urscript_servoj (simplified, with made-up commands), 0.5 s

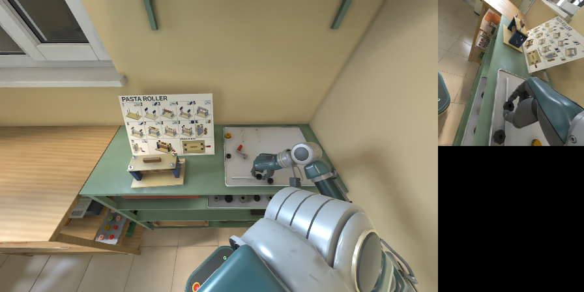R joints -43 25 53 128 77 -82 -47, 235 -375 57, 0 0 -100, 87 50 0, 9, tips 15 30 124, 15 64 126, 7 44 66, -10 41 58, -22 41 53. Torso joints 723. Base. Head -39 50. Camera 108 -53 620, 50 -40 -77, -63 -78 0
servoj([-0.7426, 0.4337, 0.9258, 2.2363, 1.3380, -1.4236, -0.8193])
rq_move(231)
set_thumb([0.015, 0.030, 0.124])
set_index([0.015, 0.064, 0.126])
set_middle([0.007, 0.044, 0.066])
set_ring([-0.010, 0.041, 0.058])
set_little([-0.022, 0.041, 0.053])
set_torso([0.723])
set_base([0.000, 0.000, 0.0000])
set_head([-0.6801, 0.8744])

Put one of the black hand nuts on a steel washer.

servoj([-0.4471, 0.8506, 0.6241, 2.2686, 1.5194, -1.5235, -0.6937])
rq_move(255)
set_thumb([0.016, 0.044, 0.120])
set_index([0.017, 0.049, 0.121])
set_middle([0.007, 0.044, 0.063])
set_ring([-0.010, 0.042, 0.056])
set_little([-0.022, 0.042, 0.051])
set_base([0.000, 0.000, 0.0003])
